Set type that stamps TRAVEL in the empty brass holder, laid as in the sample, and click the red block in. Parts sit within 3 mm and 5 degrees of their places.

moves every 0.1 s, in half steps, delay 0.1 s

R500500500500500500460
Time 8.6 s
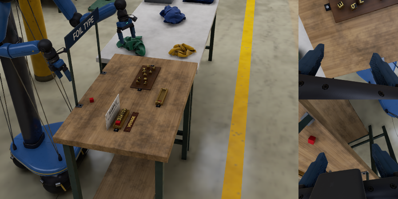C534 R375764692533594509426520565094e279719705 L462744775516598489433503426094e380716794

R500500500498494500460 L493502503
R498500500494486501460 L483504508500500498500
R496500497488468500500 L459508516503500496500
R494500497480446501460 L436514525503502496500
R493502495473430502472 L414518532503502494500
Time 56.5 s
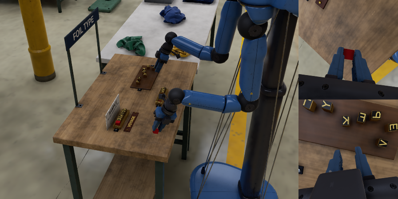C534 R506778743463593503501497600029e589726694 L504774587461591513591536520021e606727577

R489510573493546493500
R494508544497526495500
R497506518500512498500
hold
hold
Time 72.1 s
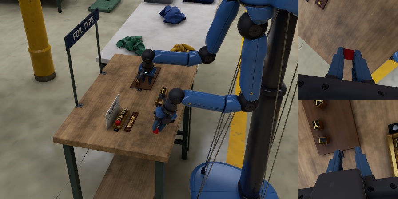C534 R488777706499593537592515465029e569722685 L504774587461591513591536520021e606727577

R446510567500512474500
R460510551501510478500
R478506529500506486500
R492504511501504494500
R499498504500502498500
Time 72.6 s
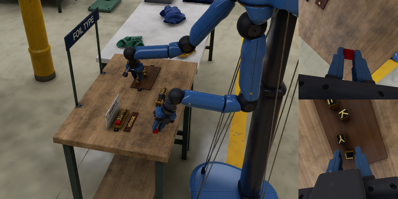C534 R479780718517591537591500458029e547710689 L503774587461591513591536520021e606727577

R502498500
hold
hold
R500510500500504500500
R502518498500508500500
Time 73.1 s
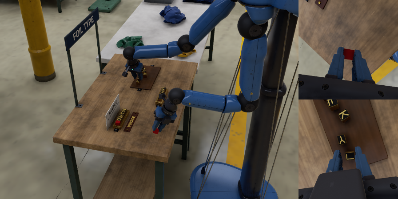C534 R479781718518591536590500457029e546709689 L504774587461591513591536520021e606727577

R502520498
R500520500500502502500
R502514500
R500508500500500500483
hold
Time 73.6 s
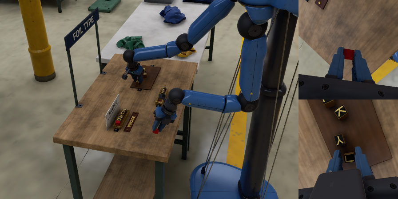C534 R479785718519591536589500454029e544708690 L504774587461591513591536520021e606727577

hold
hold
hold
hold
R502498500
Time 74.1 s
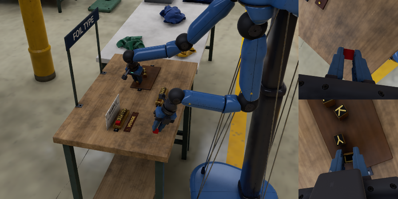C534 R479785717519591536589500454021e544707690 L504774587461591513591536520021e606727577

R502490500
R500478500
R500466498498496500500
R505460493496488501500
R512462484490468503500
